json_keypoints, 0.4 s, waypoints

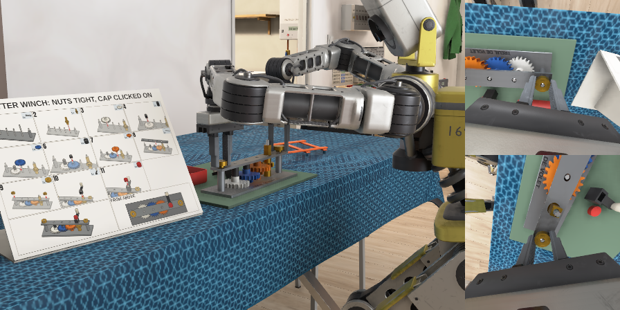R 400 -102 88, 0 0 -100, 94 34 0, 29. L 458 148 89, -1 0 -100, 39 92 0, 27. Base. Camera -130 1416 367, 40 -90 -19, -92 -40 0
{"right": {"points": [400.1, -102.0, 208.2, 376.8, -109.9, 88.3, 422.6, -93.1, 88.2]}, "left": {"points": [459.7, 147.2, 208.6, 467.6, 169.3, 88.6, 449.3, 126.1, 88.6]}, "base": [0.0, 0.0, 0.000]}

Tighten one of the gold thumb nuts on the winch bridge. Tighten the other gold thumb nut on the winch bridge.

{"right": {"points": [399.9, -102.2, 207.3, 389.1, -101.0, 87.3, 410.4, -102.2, 87.3]}, "left": {"points": [458.5, 146.5, 208.7, 465.1, 154.7, 88.7, 450.0, 140.2, 88.7]}}
